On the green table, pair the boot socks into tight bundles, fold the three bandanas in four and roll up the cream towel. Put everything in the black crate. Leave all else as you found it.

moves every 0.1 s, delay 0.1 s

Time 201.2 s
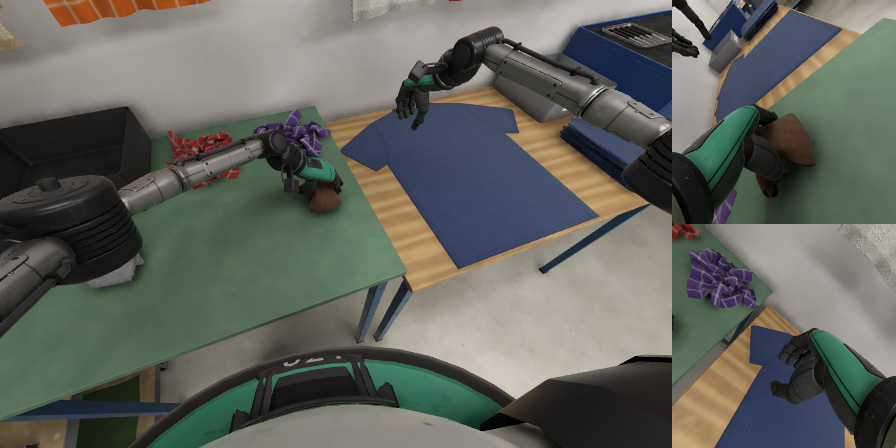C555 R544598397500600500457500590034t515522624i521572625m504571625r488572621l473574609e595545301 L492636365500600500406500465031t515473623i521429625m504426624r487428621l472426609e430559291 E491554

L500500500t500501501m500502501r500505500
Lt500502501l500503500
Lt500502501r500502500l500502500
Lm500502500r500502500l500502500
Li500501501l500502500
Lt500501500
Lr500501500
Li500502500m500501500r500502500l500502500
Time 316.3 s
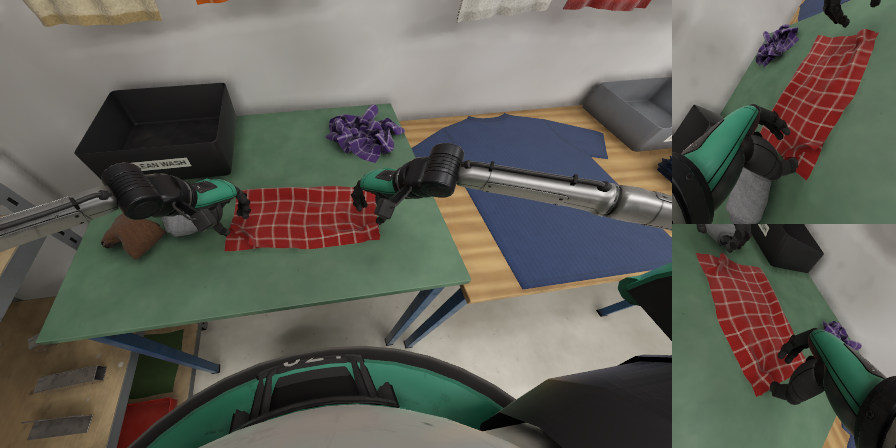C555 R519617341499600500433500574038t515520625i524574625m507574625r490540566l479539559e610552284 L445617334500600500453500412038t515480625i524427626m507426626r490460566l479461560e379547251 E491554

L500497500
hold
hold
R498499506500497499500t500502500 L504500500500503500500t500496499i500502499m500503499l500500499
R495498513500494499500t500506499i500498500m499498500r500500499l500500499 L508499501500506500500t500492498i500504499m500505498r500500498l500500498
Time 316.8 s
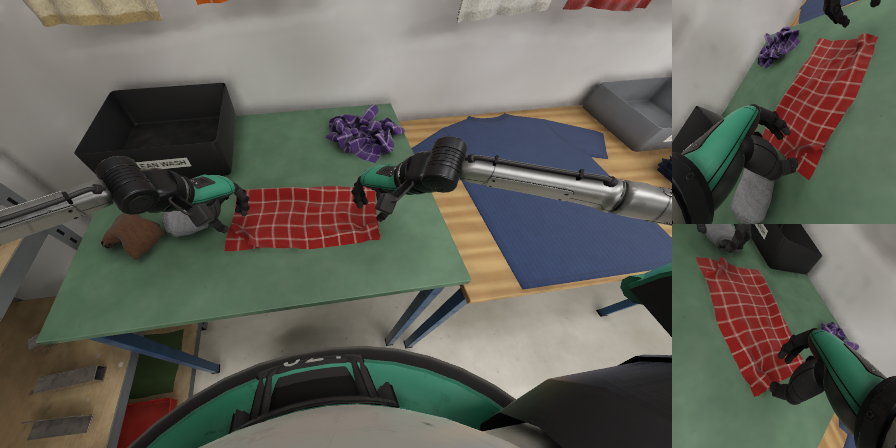C555 R519615341499600500433500574038t515520625i524574625m507574625r490540566l479539559e610552284 L445615334500600500452500412038t515480625i524427626m507427626r490460566l479461560e379546251 E491554

R491497521500490500500t500502500r499500500l500500501 L512499502500510500500t500497500i500501500m500502500r499500500l500500499
R488496526500487500500t500503500i500499500m500499500l500499500 L515499503500513500500t500495500i500502500m500502500r500500499l500499499
R485497530500485500500t500498500i500499500m500499500l500500501 L519499503500515500500t500503501i500499501m500498501r500500501l500500501
R482497531500483500500t500499500 L522499503500517500500r500500501
R479498529501482500500 L523499503500518500500i500499500
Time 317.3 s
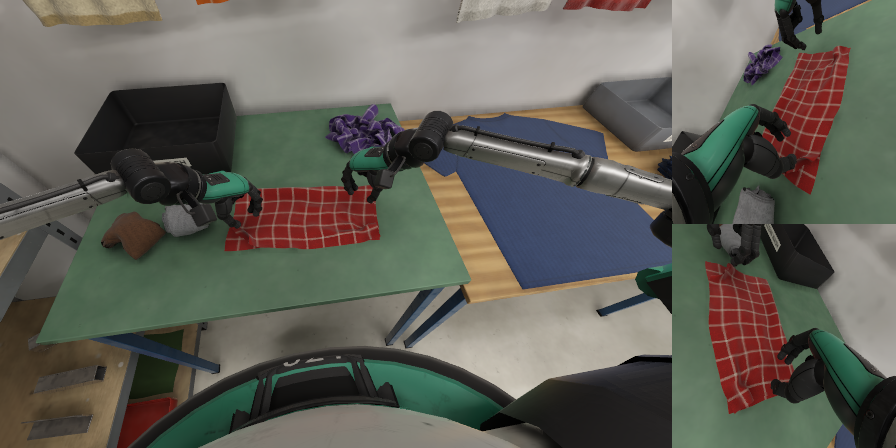C555 R513614352500600499419501559033t515523624i524572625m506572625r490540566l479539560e604553291 L453615335500600500435500424030t515475624i524429625m507429625r490460565l479461559e381547255 E491554

R477498526501482500500r501500500 L524499504500518500500
R476500522501483500500 L525500504500518500500
R474501520500484500500 L526502503500519500500
R473504517500484500500 L526504503500519499500e515504520
R471506516501484500500 L526505503500518499500
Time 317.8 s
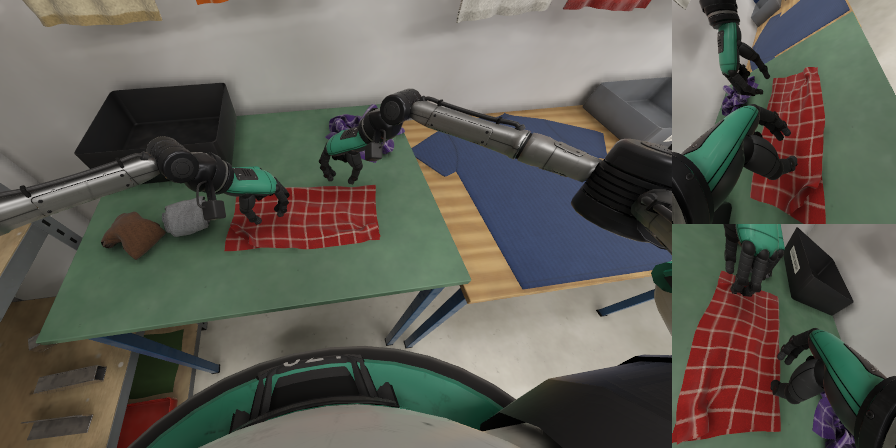C555 R501614364501600499405501532034t515523624i524571625m506571625r490540566l479539560e588555302 L465616337500600500414499449033t515477624i524429625m507428625r490460566l479461560e387549265 E491554

R469509514501484500500 L525507503500518499500
R468510513501485501500 L526508503501518499500
R470510510501487501500 L523509503501516500500
R475510507501489500500 L520508502500513500500
R481507504501491500500 L515506501500510500500
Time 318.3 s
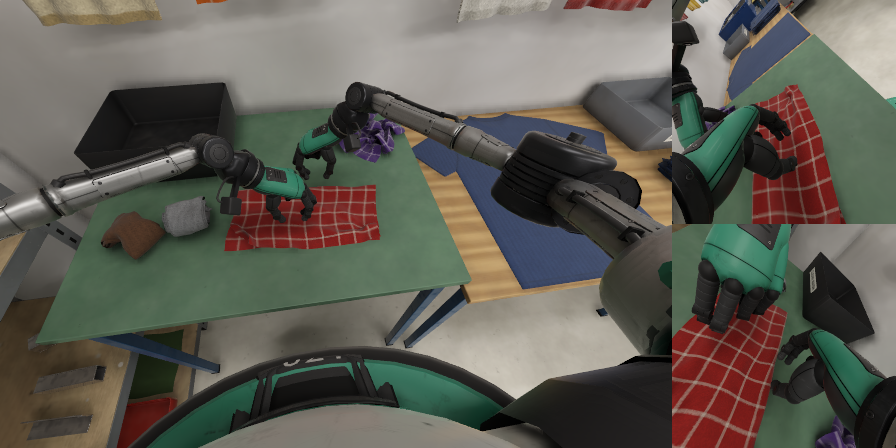C556 R486619371500600500400500506034t515523624i524571625m506571625r490540566l479539560e565558309 L478620338500600500403500477033t515477624i524429625m507428625r490460566l479461560e397553275 E491554

R486505502500494500500 L511504501500507500500
R493503501 L506502501
L502501500500501500500
R501500500501500500500
hold
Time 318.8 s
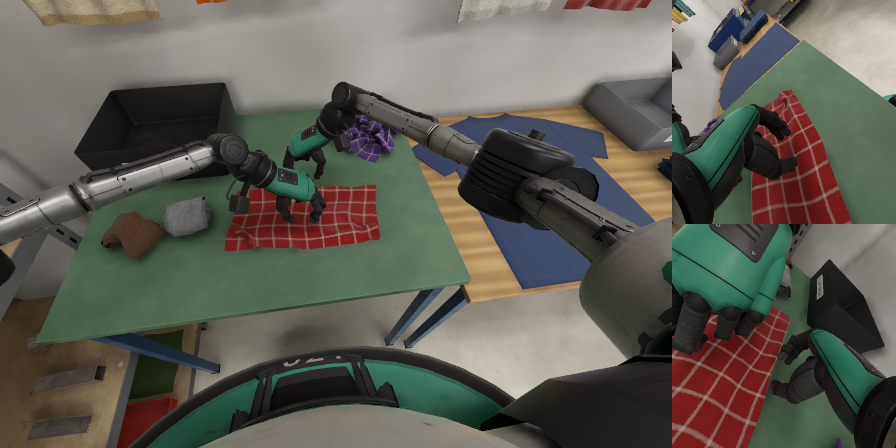C556 R481621371500600500400500499034t515523624i524571625m506571625r490540566l479539560e554557310 L482621339500600500401500485033t515477624i524429625m507428625r490460566l479461560e402555278 E491554

L500499500
R499501499 L500501500
R499504499 L500504500
R498508498 L500508500
R498512498 L500511499
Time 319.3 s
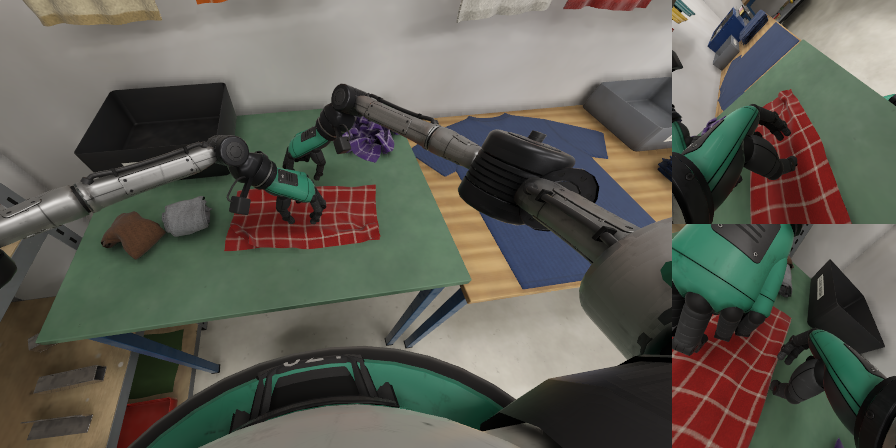C556 R481622371500600500400500499034t515523624i524571625m506571625r490540566l479539560e554558309 L482622339500600500401500485033t515477624i524429625m507428625r490460566l479461560e402555278 E491554

R498514497500499500500 L501514499
R498516497500499501500 L501516499501500499500
R497515497500499501500 L500515500
R497514497 L500514500e503503500
R497511497 L501511500
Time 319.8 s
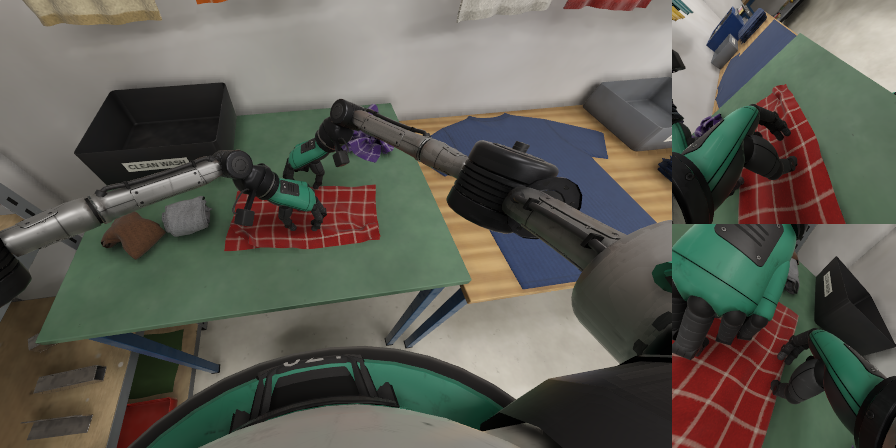C556 R479630370499600500400499498034t515523624i524571625m506571625r490540566l479539560e551561308 L482630338501600500401501485033t515477624i524429625m507428625r490460566l479461560e403559277 E491554

R499509498 L500508500
R500505499 L500505499
hold
R500500500
L500500500
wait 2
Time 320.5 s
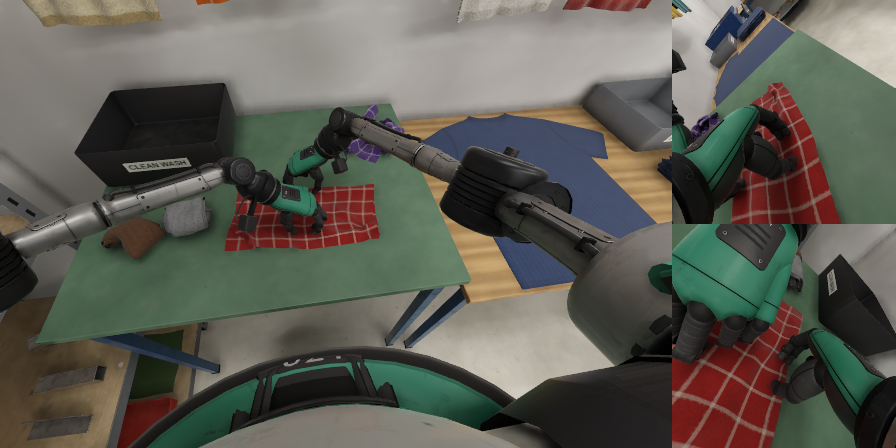C555 R479633369499600500400499498033t515523624i524571625m506571625r490540566l479539560e549562307 L482633338501600501401501485033t515477624i524429625m507428625r490460566l479461560e404560278 E491554

R500501500 L500501500
R500503500 L500503500
R500504500 L500504500
R500504500 L500504500
R500504500 L500504500
R500504499 L500504499
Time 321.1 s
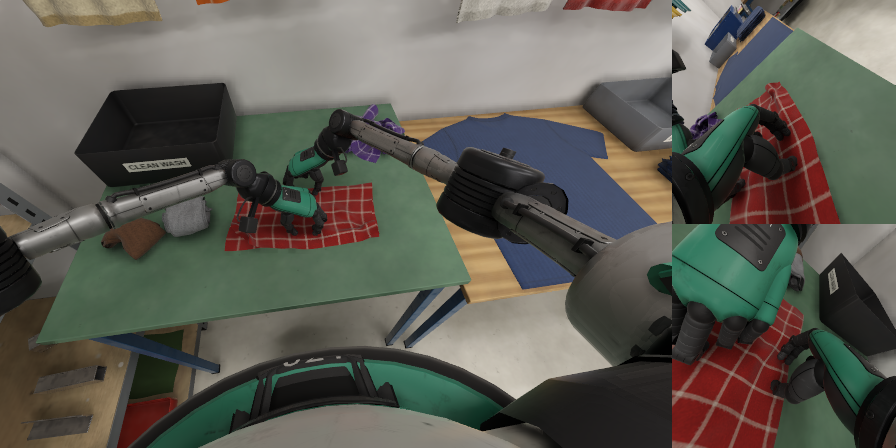C555 R479635369499600500400499498033t515523624i524571625m506571625r490540566l479539560e548562307 L482634339501600501401501485033t515477624i524429625m507428625r490460566l479461560e405561278 E491554

R500504499 L500504499
hold
hold
hold
R500505500500499499500 L500504500499500501500
L500504500499500502500
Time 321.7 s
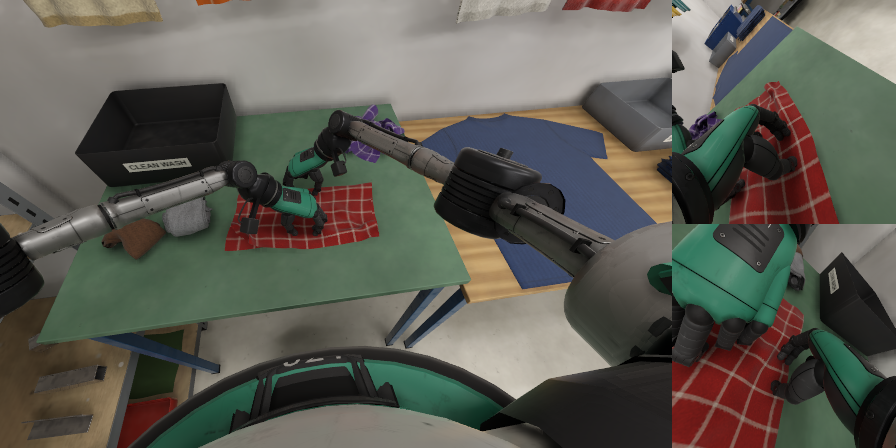C555 R479635370499600500400499498034t515522624i524571625m506571625r490540566l479539560e547562307 L482635339501600501401501485034t515478624i523429625m507428625r490460566l479461560e405561278 E491554

R500504500500500499500 Lt501501500
Rm501501501 Lm499500500
R501504500i500501501m501502501
Li501499501
hold
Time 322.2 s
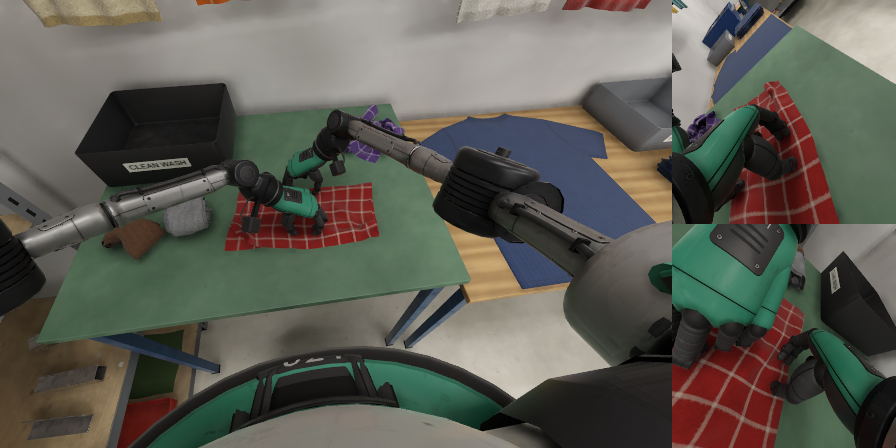C555 R478635370500600501400500498034t515522624i524571625m507570625r490540566l479539560e546562307 L482635339500600500401500485034t515478624i523429625m506429625r490460566l479461560e405561279 E491554

Li501498501
Ri501502500
Rm500502501 Lm501500500
Lt500499500
hold
L499504499500500500500
R501504500499499500500 Li500497500
Ri500502501m499503501 L499505499t499500500
R500504499500500500500
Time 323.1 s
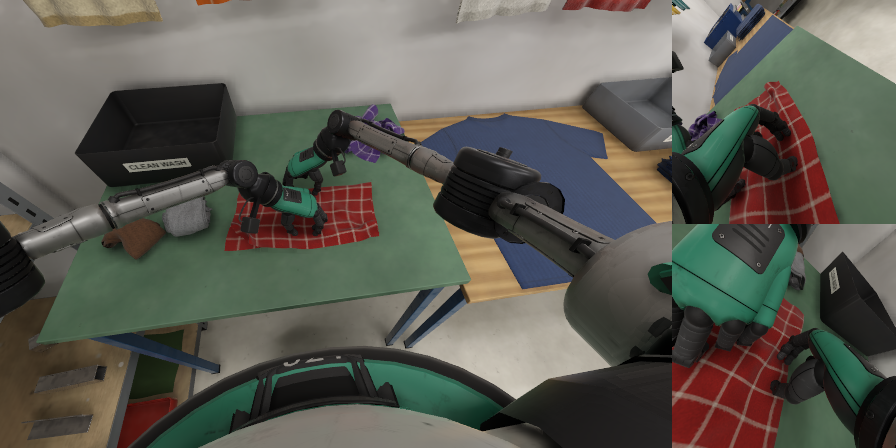C555 R479635370499600500400499497034t515522624i524571625m507571625r490540566l479539560e546562307 L482635339501600501401501484033t515478624i524429625m507429625r490460566l479461560e405561278 E491554

hold
R501505500 L500504499i500498501
Ri500501500
hold
Rt499500501 L499504500
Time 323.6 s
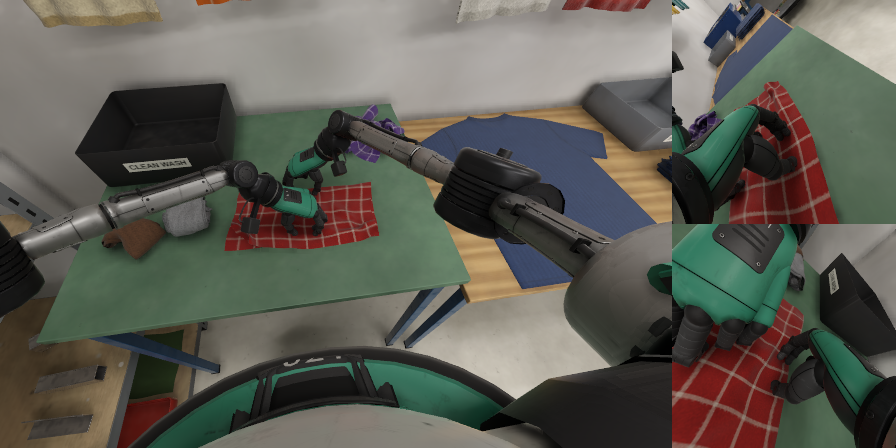C555 R478635370499600501400499497034t515523624i524571626m506572625r490540566l479539560e547562307 L482635339500600501401500484034t515478624i523429625m507429625r490460566l479461560e405561278 E491554

Rm501501501
Rm501501500
L499504500500501500500
R501504500t499499500 L499504500500501499500
Lt500501500
L500505500
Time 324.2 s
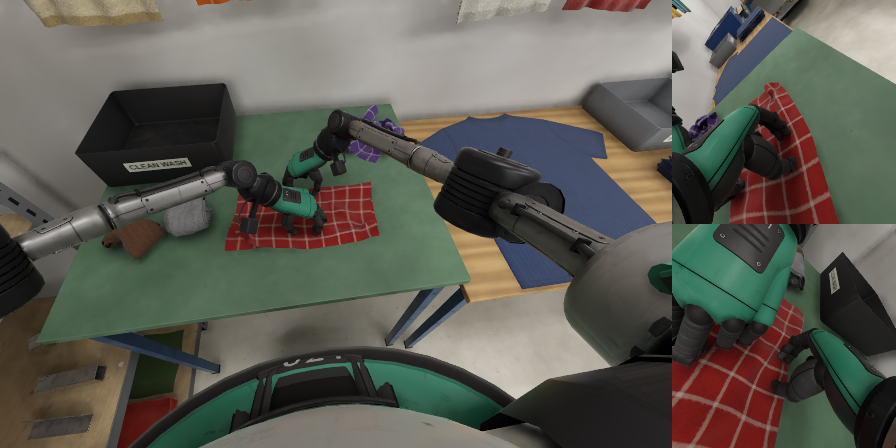C555 R479635370500600501400500497034t515523625i524572626m507572625r490540566l479539560e547562307 L482635339502600501401502485034t515477624i524429626m507429625r490460566l479461560e405561278 E491554

Rt499499499 Lt500501501i500498500
R501505500 L499504500
hold
Rt500499500m500500501
hold
Ri500500499
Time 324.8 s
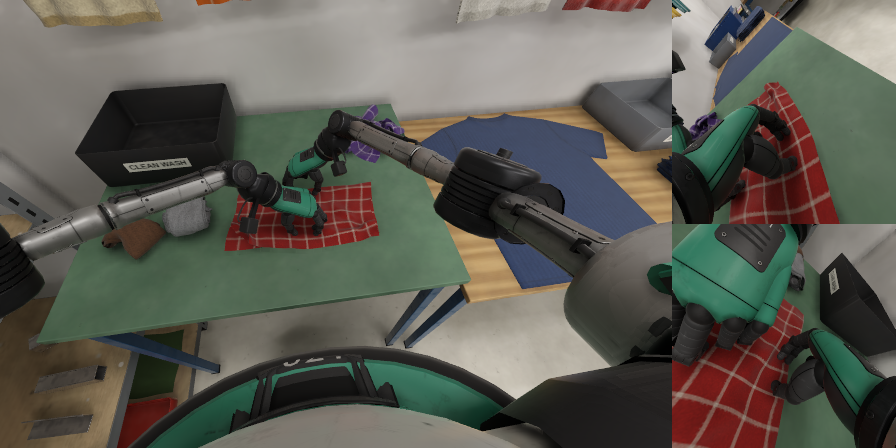C555 R479635370499600501400499497034t515522624i524571625m507571625r490540566l479539560e547562307 L482635339501600501401501485034t515477625i524427626m507429625r490460566l479461560e405561278 E491554

Rm499500500 Lt500502500
Rt500501500i500497500m500497500 Lt500497500i500503500m500503500
Rt500504501m500495500 Lt500494500i500506500m500505500
Rt500504500m500495500 Lt500495500
Rt500504500i500496500m500495500 Lt500494500i500506500m500505500
Rt500506500i500495500m500495500 L500504499t500494500i500506500m500505500
Rm500495500 Li500506500m500505500
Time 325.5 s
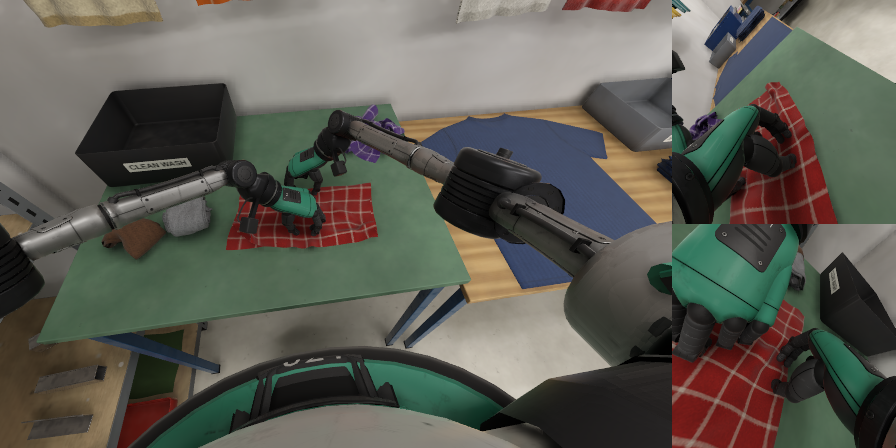C555 R479635370499600501400499497026t515525624i524567625m506566625r490540566l479539560e547562307 L482635339501600501401501485024t515473625i524433626m507435625r490460566l479461560e405561278 E491554

Rt500505500i500495500m500495500 Lt500494499i500507499m500505500
Rt500506500i500495500m500495500 Lt501493499i500507499m500505500
R500504500t500506500i500495500m500495500 Lt501493499i500507499m500505500
Rt500507500i500495500m500495500 Li500505500m500505500
Rt500507499i500495500m500494500 L500504500t501495500i500505500m500505500
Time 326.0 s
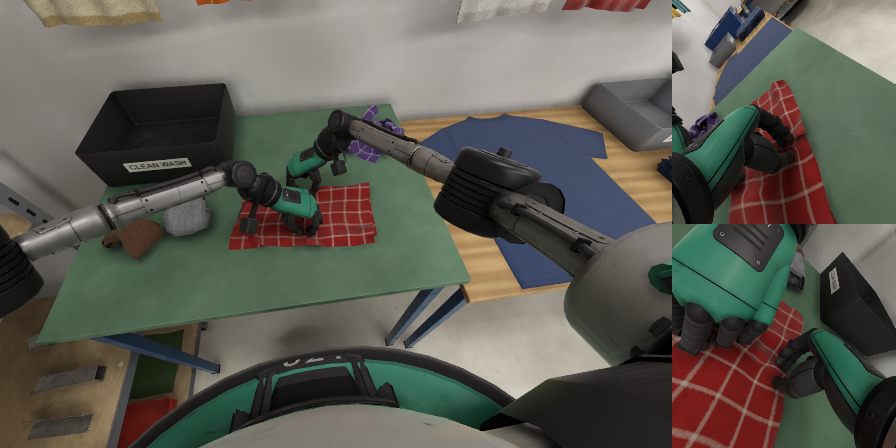C555 R479635370500600501400500497014t515530625i524560625m506558626r490540566l479539560e547562307 L482635339501600501401501485009t514467625i524443625m507443625r490460566l479461560e405561278 E491554

Rt500508499i500495500m500494500 Lt500495500i500505500m500505500
Rt500508499i500495500m500494499 Lt500494500i500506500m500505500
Ri500495500m500494500 Lt500499500i499506500m500506500
Rt501506500i500495500m500494500 Li499507498m500506499
Rt501502499i500494499 Lt501492498i499504499m499503499
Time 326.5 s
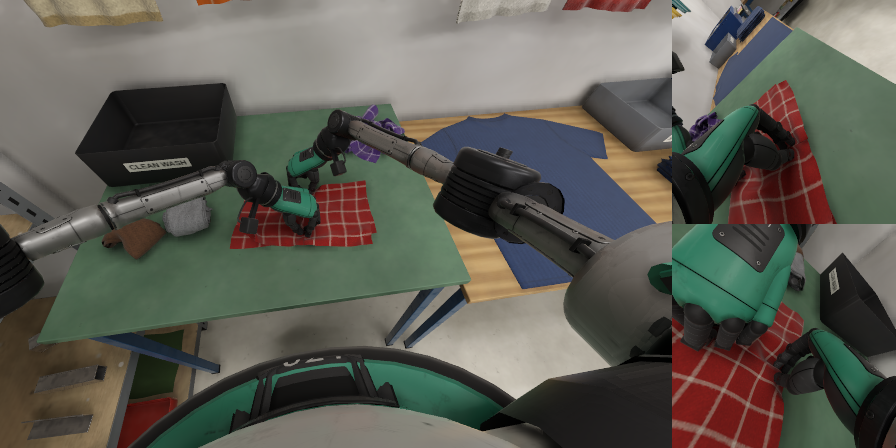C555 R478635370499600501400499497001t514536625i524552626m507551626r490540566l479539560e547562307 L482635339501600501401502485000t514465625i524449626m507450626r490460566l479461560e405561278 E491554

R502505500t501506499i499497499m499497499 Lt501487497i499503499m499503498r500500497l501499498
Rt501512496i498495498m499495497r500501498l500500498
Rm499495497r500500497l501500497 Lr500500497l501500497
R502505500 Li499503499r500500497l500500498
Rr500500497l501500497 L500504500t501489497l500500498
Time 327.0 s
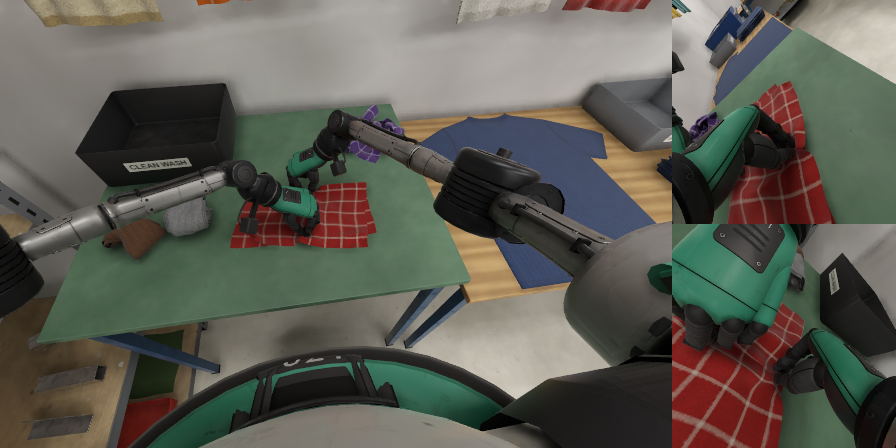C555 R478635370499600501400499497000t514536625i523549625m506549626r491540564l479539558e547562308 L482635339501600501401502485000t514463625i523451625m506450626r490460563l479461557e405561278 E491554

Rr500500497 Lm500505498r500500497l500500498
Rl500500498 Lr500500497l501499498
Rr499500497l500500498 Li499504499r500499498l501499498
Rl500501498 Lt501488497r500499498l500499498
Rl500501498 Lr500499499
Rr500501499 Lr500499499l500499499
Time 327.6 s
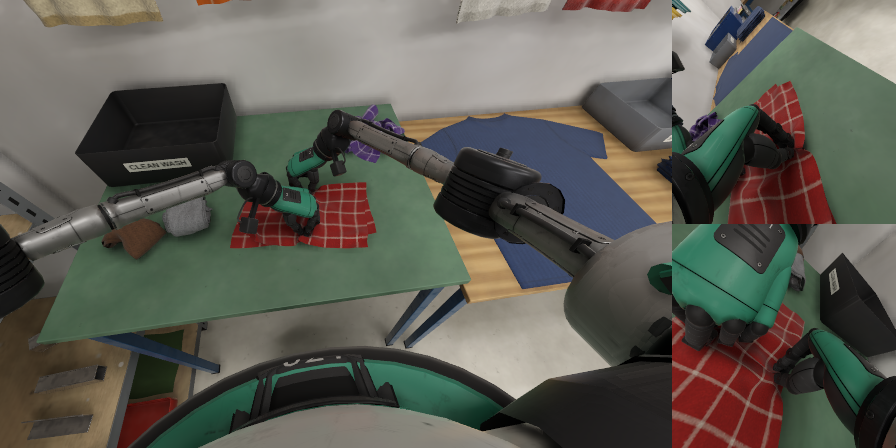C555 R478635370499600501400499497000t514536625i523548625m506549626r490540559l479540554e547562307 L482635339501600501401502485000t515463625i524451625m507450626r490459558l479459553e405561278 E491554

Rr500501499l500501499
Rl500501499 Lt501488496r499499499
Rr500501499
Rr500501499
hold
hold
Rr500501500
L500505499
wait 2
R502501500 L500502499
R502498500 L500498499
R501493501 L500493500
R501487500 L500488500
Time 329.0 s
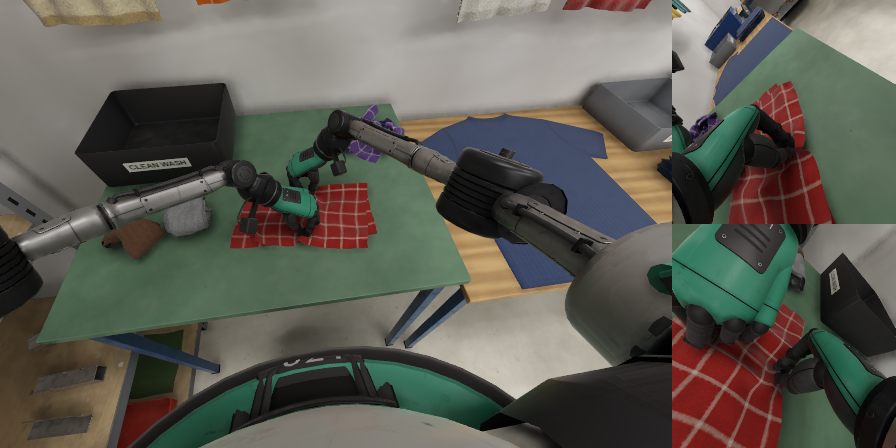C555 R479634369499600501400500497000t514536625i523548625m506549626r490542558l478541552e548562307 L482634338501600501401501485000t515463625i524451625m507450626r490458557l478458552e405561277 E491554

R500483500 L500485499
R500483499 L500483498
R500483500 L500482499
R500483500 L500483500
R500485500 L500485501
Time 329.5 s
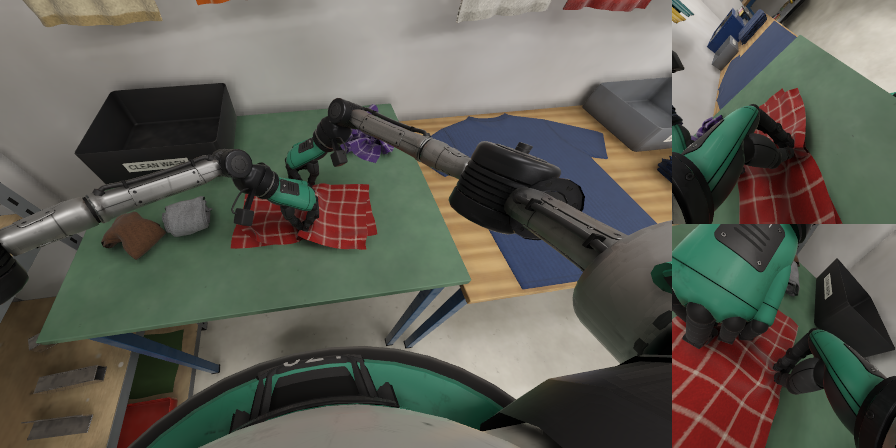C555 R479627369499600501400499497000t514536625i523548625m506549626r490542558l478541552e552561308 L482627338501600501401502485000t515462625i524451625m507450626r490458557l478458552e403558277 E491554

R500487500 L500487500
R500490500 L500490499
R500492500 L500493499
hold
hold
